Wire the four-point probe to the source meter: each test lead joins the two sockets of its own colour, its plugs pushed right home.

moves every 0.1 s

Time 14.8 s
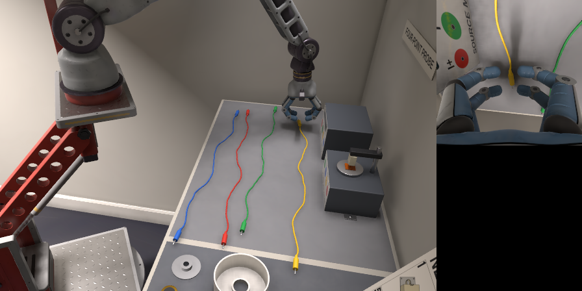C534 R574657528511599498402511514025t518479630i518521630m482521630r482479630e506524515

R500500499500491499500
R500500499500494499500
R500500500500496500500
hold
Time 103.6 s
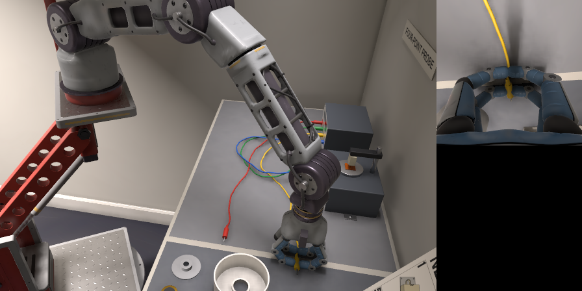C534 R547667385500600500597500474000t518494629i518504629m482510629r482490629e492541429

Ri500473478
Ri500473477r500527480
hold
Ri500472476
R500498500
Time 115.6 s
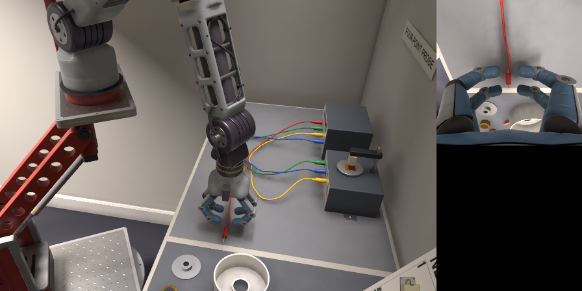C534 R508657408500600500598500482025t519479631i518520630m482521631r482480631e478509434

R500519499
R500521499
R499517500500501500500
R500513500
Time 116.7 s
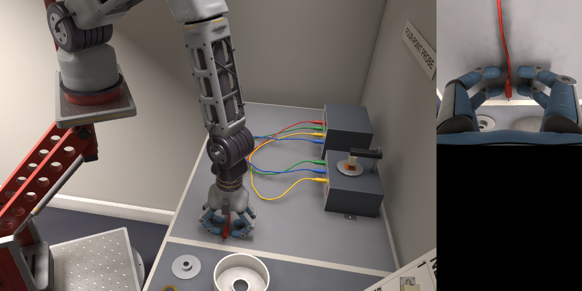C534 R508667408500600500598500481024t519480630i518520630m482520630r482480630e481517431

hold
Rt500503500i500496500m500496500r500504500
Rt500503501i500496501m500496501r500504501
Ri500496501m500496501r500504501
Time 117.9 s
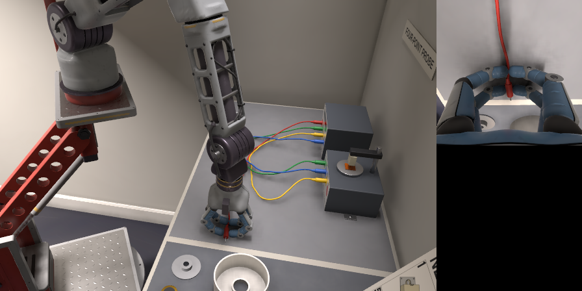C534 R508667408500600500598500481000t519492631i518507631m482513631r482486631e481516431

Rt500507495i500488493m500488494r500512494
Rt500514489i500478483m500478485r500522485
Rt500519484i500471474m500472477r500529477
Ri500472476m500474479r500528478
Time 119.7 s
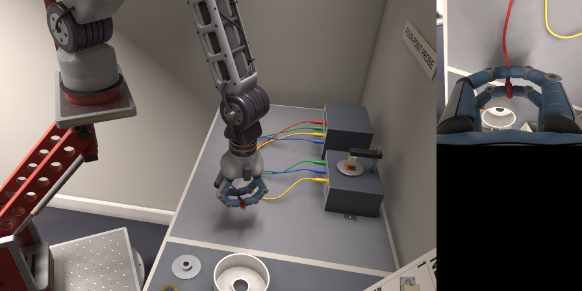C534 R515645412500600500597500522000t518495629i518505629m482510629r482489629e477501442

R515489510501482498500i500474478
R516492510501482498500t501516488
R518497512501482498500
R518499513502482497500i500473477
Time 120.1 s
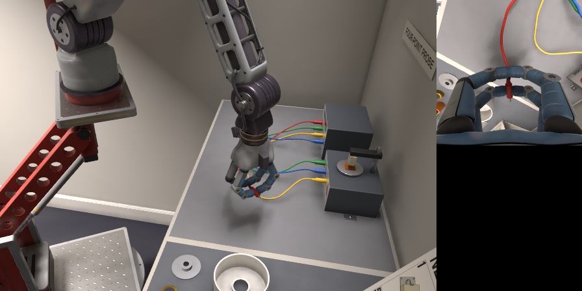C534 R521642416502600501590497544000t518495629i518505630m482510629r482489629e478500445

R518502513503482497500t501517486r500527480
R519504513503482497500m500473480
R520504513503483496500i500472476
R520504514503483497500
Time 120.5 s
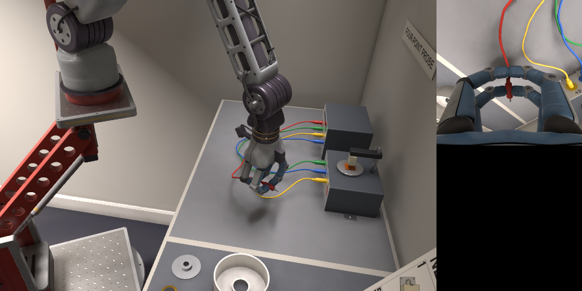C534 R530643422506600507572491568000t519494630i518505630m482510629r482489629e482502447

R519504514503482497500
R519504514504482497500
R519503513504482497500
R520504513504482498500
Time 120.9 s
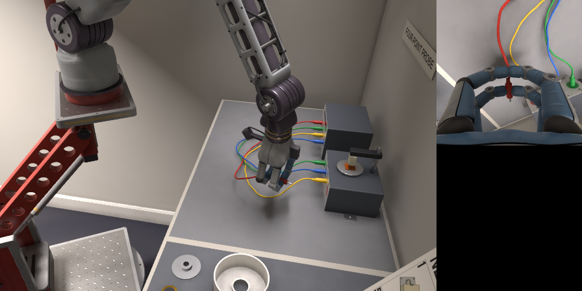C534 R539645428507599514552485584000t519494630i518505630m482510629r482489629e486506448

R520505513504483498500
R521506512504484498500
R523511510505486498500
R523516506505489498500
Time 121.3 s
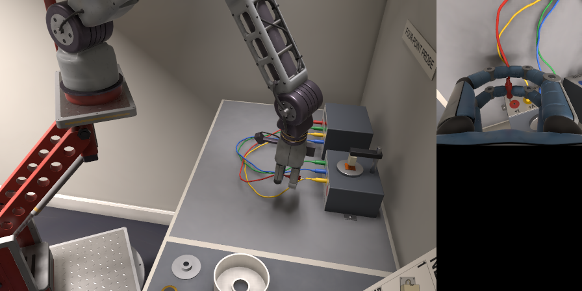C534 R548648434505598521530478593000t519494630i518505630m482510629r482489629e492513449

R519519501504494499500
R515518498503498499500
R510514497
R506509498
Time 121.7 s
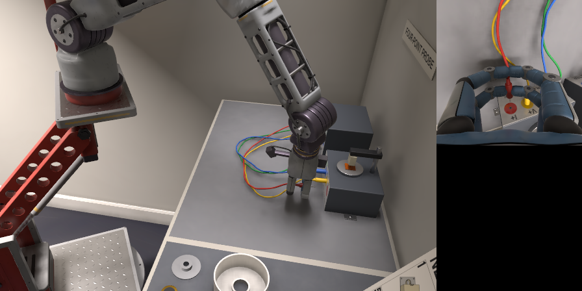C534 R554654434505596526524474593000t519494630i518505630m482510629r482489629e496523447

R503505499
R502503500
hold
hold
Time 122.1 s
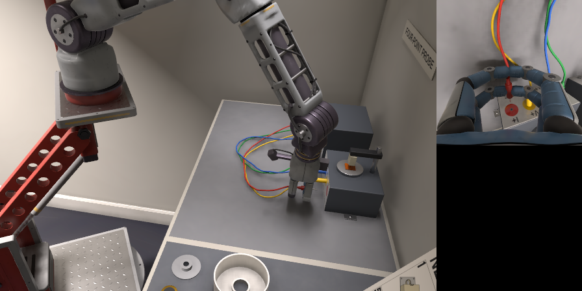C534 R555656434505596526524474593000t519494630i518505630m482510629r482489629e497525447

R500500500
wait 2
R506499499501500501500
R511499498501500502500
R512500498
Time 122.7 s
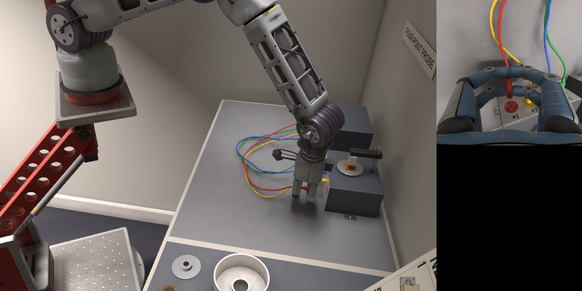C534 R558656433504596527525473593000t519494630i518505630m482510629r482489629e498527447

R510500498
R509500498
R508500499
R507500499
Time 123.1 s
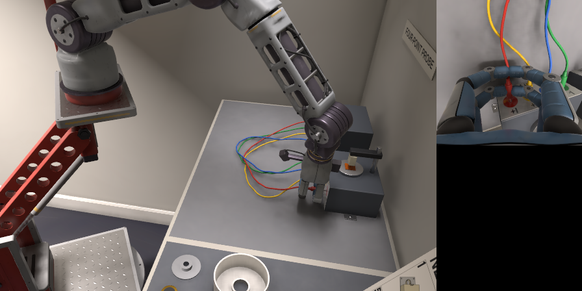C534 R562656433504596527525473593000t519494630i518505630m482510629r482489629e499530447

R507499498
R509499497
R510499497
R510499498
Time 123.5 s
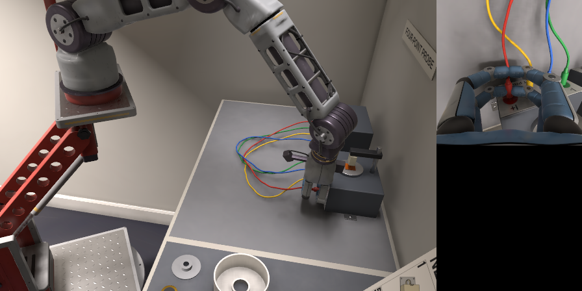C534 R564656432503596527525473593000t519494630i518505630m482510629r482489629e500532447

R511499498
R508499498
hold
hold
R502499499
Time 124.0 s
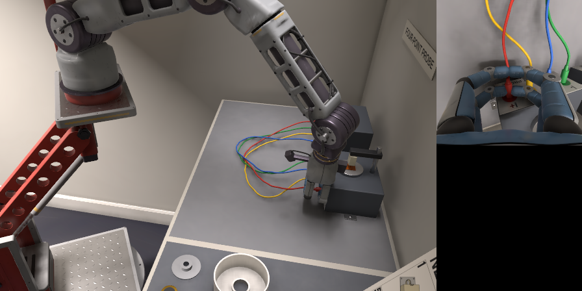C534 R565656432504596527525473593000t519494629i518505630m482509629r482489629e500533447

R499499499
R499499500
Rr500528479
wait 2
R502500499
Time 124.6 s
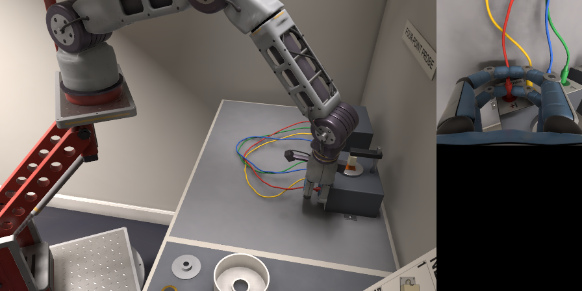C534 R565656432504596527525473593000t519494630i518505630m482510629r482489629e500532447

R504500498
R505500498
hold
hold
R503500499t500517486i500473476m500474480r500527480
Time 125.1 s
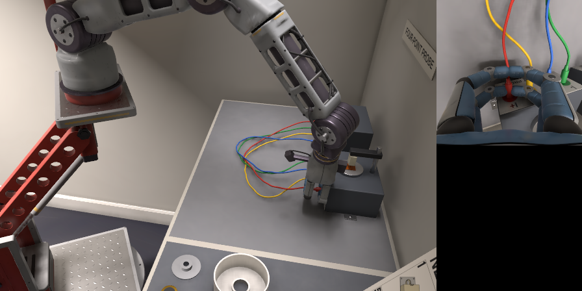C534 R565656432504596527525473593000t519494629i518505630m482510629r482489629e500532447

R501500499t500511491i500481484m500481487r500520487
Rt500496499i500500496m500497497r500504497
R501500499t500487501i500514500m500509501r500492501
Rt500486502i500516501m500511502r500490501
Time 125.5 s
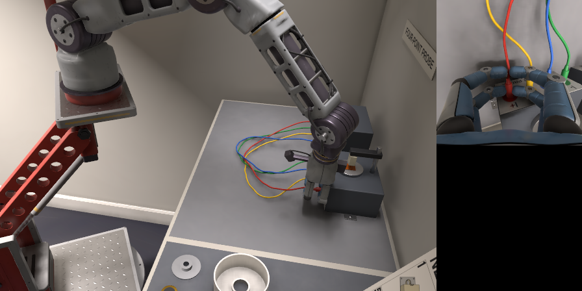C534 R565656432504596527525473593009t519486630i518511629m482514629r482486630e500532447

R501500500t500488502i500516501m500512502r500490501
Rt500496500i500507501m500506501r500495501
R499498500i500501500m500501500r500499500
R497487498
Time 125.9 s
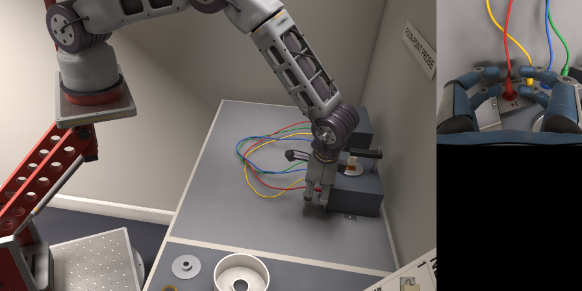C534 R565656432504596527525473593027t519479631i518522631m482522631r482479631e500532447

R493475498499500500500
R485467506498499501500
R477465518497499501500
R472465528496499501500
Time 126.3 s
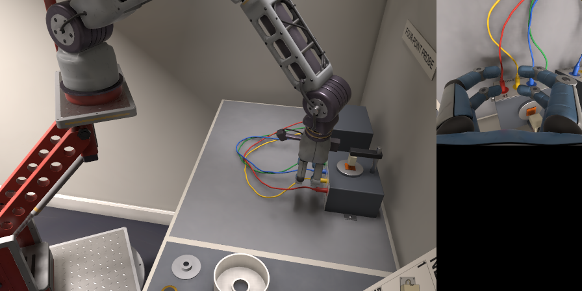C534 R557641436503597523524477594025t519479630i518521631m482521631r482479631e495518450

R470468534495499501500
R470470538495499501500
R470470538495499501500
R470470537495499501500
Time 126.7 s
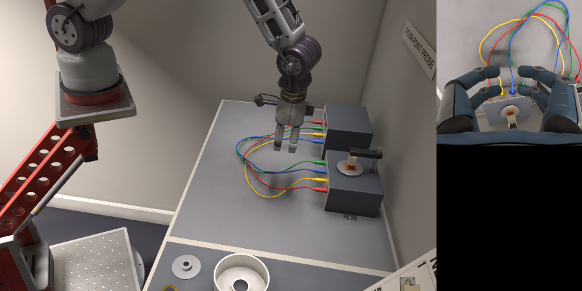C534 R544628451502599516523484596025t519479630i518521631m482521631r482479631e486498463

R470470537495498501500
R469470537496498501500
R469470537496499502500
R470470537495499502500
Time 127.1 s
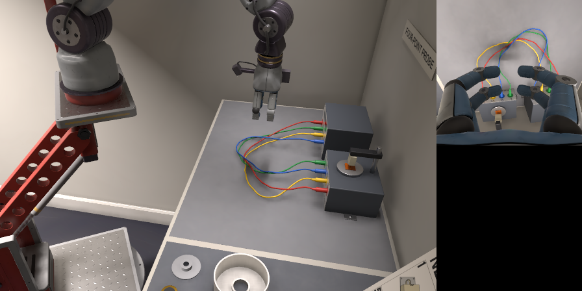C534 R531616467501600509522491597025t519479630i518521631m482521631r482479631e473482475

R471471537495499501500
R472473534496499501500
R475476530496499501500
R480481524497500501500
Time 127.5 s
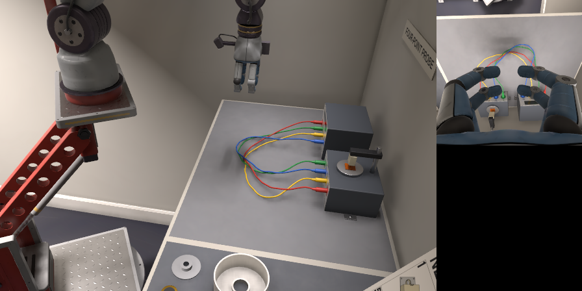C534 R520605480501600502520498598025t519479630i518521631m482521631r482479631e459472486

R485485518498500501500
R491490511
R494494508499499500500
R497497504
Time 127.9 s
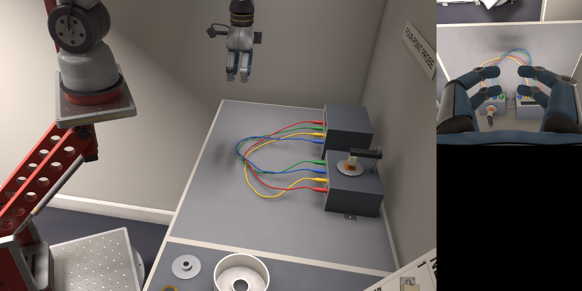C534 R516601485500600500520500598025t519479630i518521631m482521631r482479631e452469490

R498498503
hold
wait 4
Rt500497500i500503500m500503500r500497500
Rt500493500i500507500m500507500r500493500
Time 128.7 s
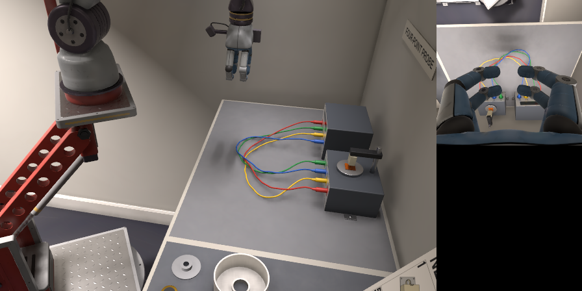C534 R515600485500600500520500598026t519479630i518521631m482521631r482479631e451468490

Rt500490501i500510500m500510500r500490500
Rt500489503i500511503m500511503r500489503
Rt500489508i500511508m500512508r500489508
Rt500489511i500511511m500511511r500489511
